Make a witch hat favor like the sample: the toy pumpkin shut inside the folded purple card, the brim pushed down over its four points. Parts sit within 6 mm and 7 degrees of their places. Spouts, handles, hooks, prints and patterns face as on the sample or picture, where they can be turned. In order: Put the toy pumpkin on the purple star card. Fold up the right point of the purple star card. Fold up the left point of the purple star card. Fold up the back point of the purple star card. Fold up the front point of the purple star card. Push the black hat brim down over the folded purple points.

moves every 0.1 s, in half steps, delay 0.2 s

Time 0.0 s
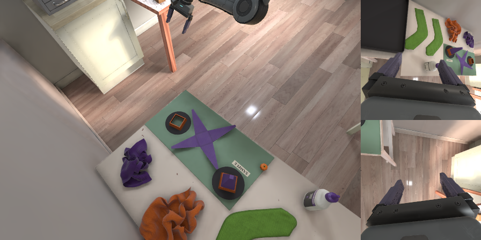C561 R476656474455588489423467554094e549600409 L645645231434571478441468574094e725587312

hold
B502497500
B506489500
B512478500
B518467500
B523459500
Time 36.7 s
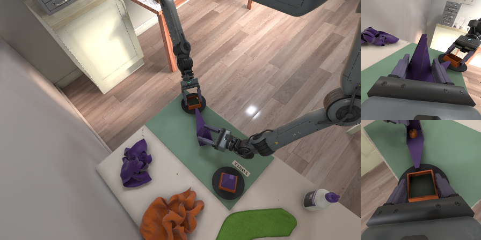C561 R494716391516564425402500479071e466611486 L502704341412510546546500589059e609630323

hold
R504482495500502500500 L503506499
R510462491498504499500
R509444480490504499500
R511436468482502496500
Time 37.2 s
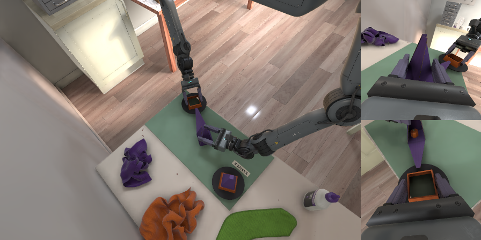C561 R495714391517564425402500478071e466610487 L502704341412510546546500589059e609630323

R511442455475500494500
R511452442466500493500
R515466431465500492500
R516480427468500494500
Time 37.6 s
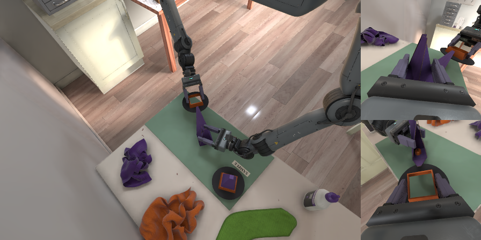C561 R497702384517554418402500480071e465608489 L502704341412510546546501589059e609630323

R515490436474500496500
R511496453480500496500
R502496488486500497500
R495494521490500499500
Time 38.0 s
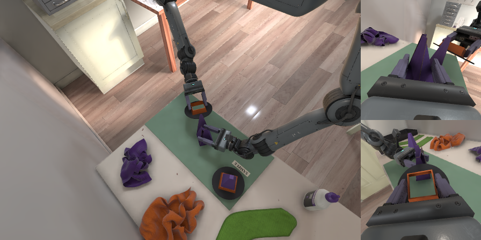C561 R500697370519534408402500480071e470617482 L502704341412510546546500589059e609630323

R492490544490500499500
R492486550488500498500
R491484546491500497500
R492484535492500497500
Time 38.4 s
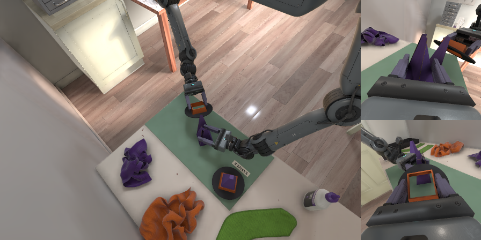C561 R500695371520523405402499480071e472618483 L502704340412510546546501589059e609630323

R497488516
R501498496 L504506501
R505516479
R507530466e510528463
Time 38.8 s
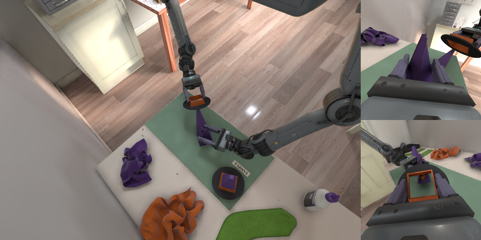C561 R499692379520518404402500480071e472615488 L502704340412510546546501589059e609630323

R510518453
R512498441
R513480435
R517466432
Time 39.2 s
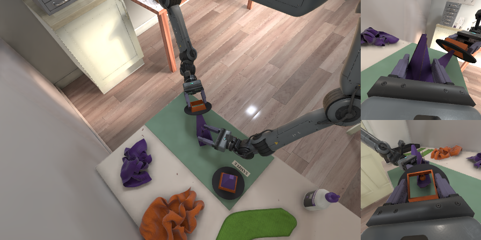C561 R500696373520517404402500480071e474620481 L502704340412510546546501589059e609630323

R515460431
R514460433
R515460436502500501500
R513466441504500501500
